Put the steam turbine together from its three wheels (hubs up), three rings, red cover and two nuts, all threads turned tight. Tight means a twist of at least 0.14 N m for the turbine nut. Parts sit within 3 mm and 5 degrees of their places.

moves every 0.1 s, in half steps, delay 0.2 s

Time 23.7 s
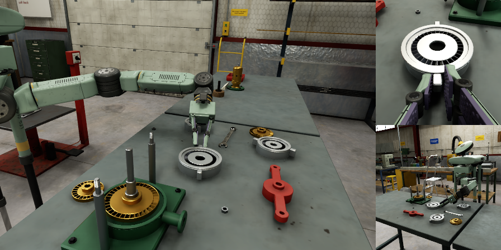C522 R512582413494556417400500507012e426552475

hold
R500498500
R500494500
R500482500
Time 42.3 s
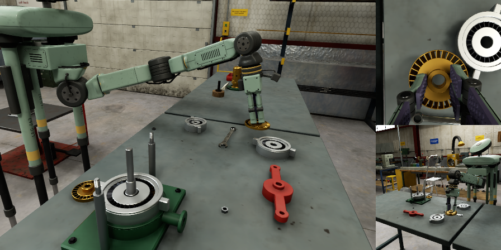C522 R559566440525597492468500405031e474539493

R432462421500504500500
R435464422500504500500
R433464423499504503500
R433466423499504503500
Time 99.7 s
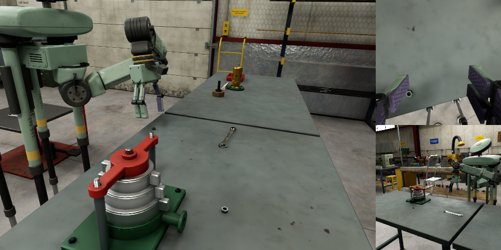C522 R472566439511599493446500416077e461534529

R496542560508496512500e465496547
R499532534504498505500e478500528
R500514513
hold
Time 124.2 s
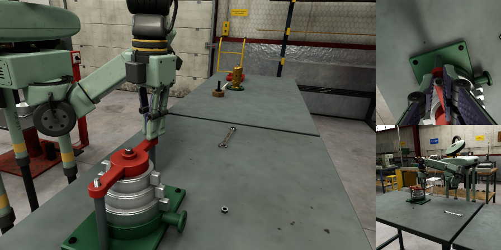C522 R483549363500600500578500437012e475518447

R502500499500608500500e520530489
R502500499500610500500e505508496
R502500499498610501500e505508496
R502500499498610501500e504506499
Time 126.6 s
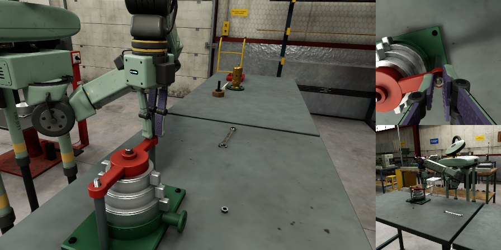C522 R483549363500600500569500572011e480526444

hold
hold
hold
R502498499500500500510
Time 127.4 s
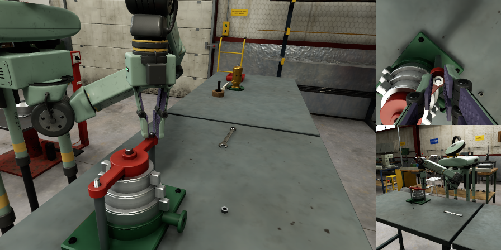C522 R483549363500600500592500540021e482529442

R500500500499432498500
R500500500500402500500
R500500500500392500500e463446523
R500500500500392500500
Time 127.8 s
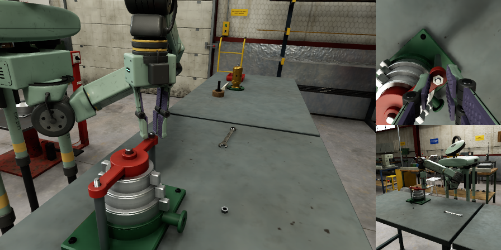C522 R483549363501600500574499567021e479524445

R501500502500390500500e477470512
R501500502498390501500e497498503
R502500499498390501500e497496503
R500500500500390500500e494492502
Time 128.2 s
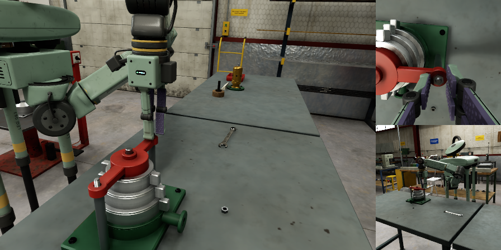C522 R483549363500600501504499600021e474517447

R498498501500390500500e500500500
R500500500500390500500e502504499
R502500499500390500500e498498501
R500500500500390500500e498498501
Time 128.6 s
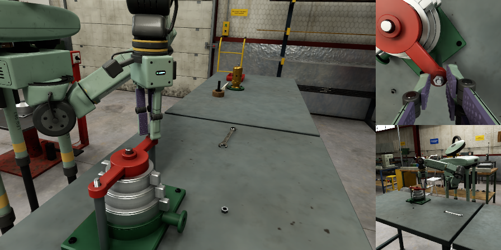C522 R483548363500600500430500572021e474517447

R498500501500390500500e502504499
R500500500500392500500e502504499
R500500500500390500500e500498500
R500500500500388500500e500498500
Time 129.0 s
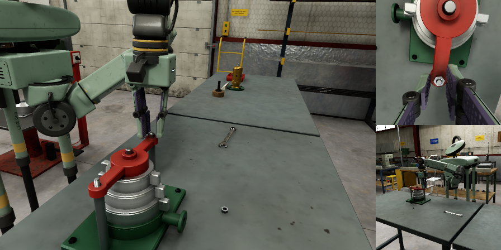C522 R483549363500600500400500500021e474517447

R500500500500392500500e502504499
R500500500500392500500e502504499
R500500500500390500500e500498500
R500500500502392499500e500498500
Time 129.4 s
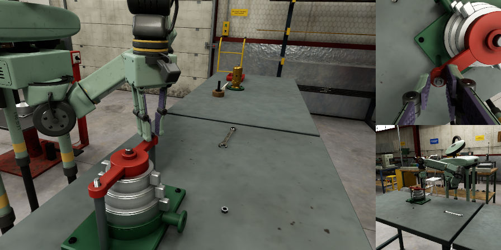C522 R483549363500600500431500427021e474517447

R500500500500390500500e502504499
R500500500500392500500e502504499
R501500502500392500500e498498501
R500500500500390500500e500498500
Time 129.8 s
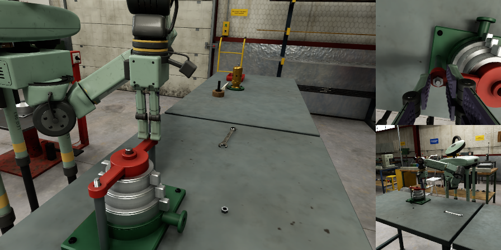C522 R483549363500600500505500400021e474517447

R500500500500392500500e502504499
R500500500500414500500e502502499
R500500500500458500500
hold
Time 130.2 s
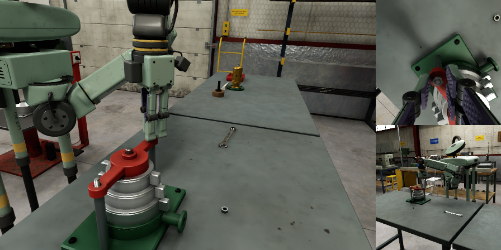C522 R483549363500600500574500432021e474517447

hold
R500500500500500500500
hold
hold
R500500500500500500479
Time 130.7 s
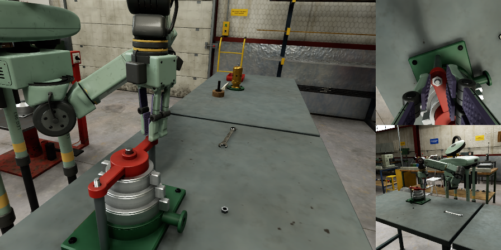C522 R483549363500600500581500441021e474517448

hold
hold
hold
hold
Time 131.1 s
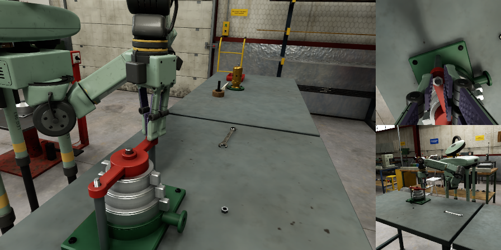C522 R483549363500600500581500441013e474517448

hold
hold
hold
R504500499500524500500
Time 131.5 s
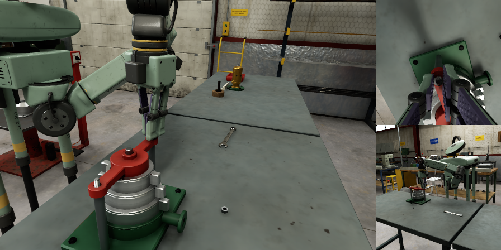C522 R483549363500600500581500441011e474517448

R504500499500566500500
R504500499499596498500e536550482
R502500499499608498500e530544484
R502500499500610500500e516524491
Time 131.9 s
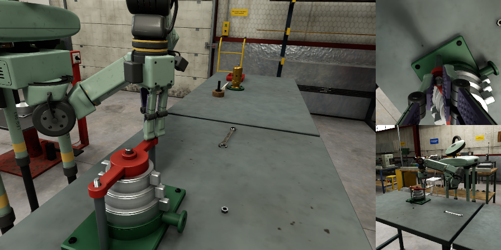C522 R483549363500600500559501419011e476519447

R502500499500610500500e502504499
R502500499500610500500e502502499
R502500499500608500500e503504497
R502500499500606500500e500500500
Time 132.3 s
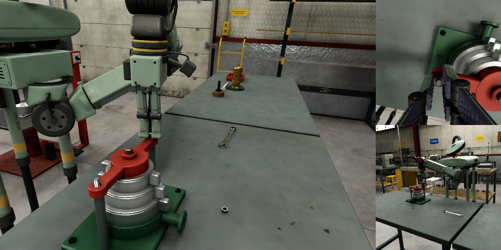C522 R483549363500600501473501404011e480525444

R502500499500610500500e495492504
R502500499500610500500e500502500
R500500500500608500500e501504497
R500500500500608500500e498496501
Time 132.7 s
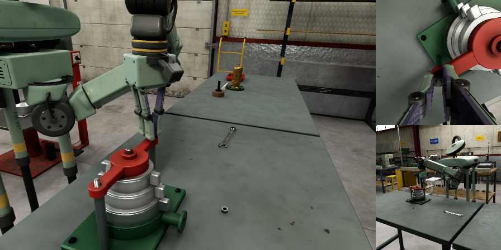C522 R483549363500600500413500451011e480525445

R500500500500608500500e497494503
R500500500500606500500e501502497
R500500500500606500500e501502497
R500500500500608500500e500498500
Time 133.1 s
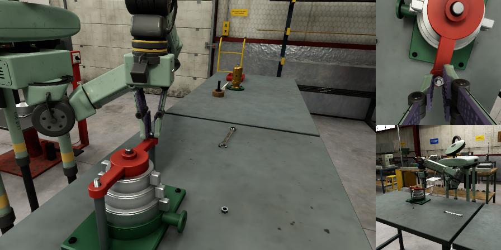C522 R483549363500600500404500528011e480525445

R501500502500608500500e500498500
R501500502500606500500e498496501
R501500502502608499500e500500500
R503500501502608499500e501504497
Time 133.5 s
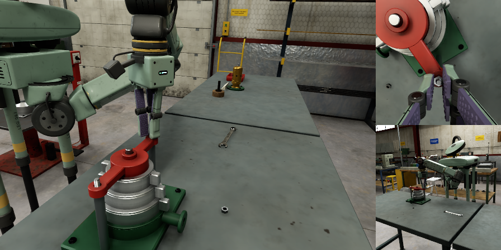C522 R483549363500600500453500588011e480525445

R503500501500606500500e500500500
R503500501500608500500e495492504
R503498501500608500500e501500497
R503498501501586497500e503504497
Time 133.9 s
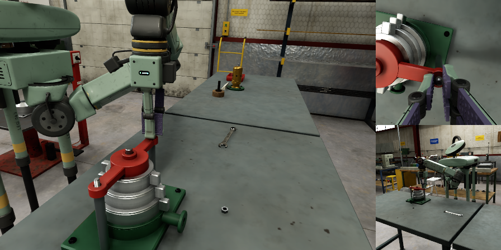C522 R483549363500600500528500596011e480525445

R503500501501546497500
R504500501
hold
hold
